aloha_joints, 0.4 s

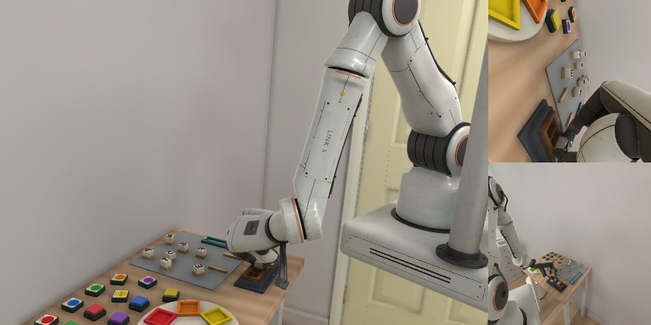R joints -74 35 130 124 -69 -58, 352 262 847, 26 -66 -70, 93 37 0, 6, tips 22 47 176, 22 85 178, 10 64 89, -15 61 79, -32 59 72. Torso joints 578. Base. Camera -256 968 1326, 67 -70 -24, -71 -70 6
[-1.290, 0.617, 2.262, 2.163, -1.200, -1.009, 0.04, 0.022, 0.047, 0.176, 0.022, 0.085, 0.178, 0.010, 0.064, 0.089, -0.015, 0.061, 0.079, -0.032, 0.059, 0.072, 0.578, 0.000, 0.000, 0.000]

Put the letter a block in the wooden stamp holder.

[-1.290, 0.617, 2.262, 2.163, -1.198, -1.011, 0.07, 0.022, 0.044, 0.177, 0.022, 0.087, 0.178, 0.010, 0.064, 0.089, -0.015, 0.062, 0.079, -0.031, 0.059, 0.072, 0.577, 0.000, 0.000, 0.000]
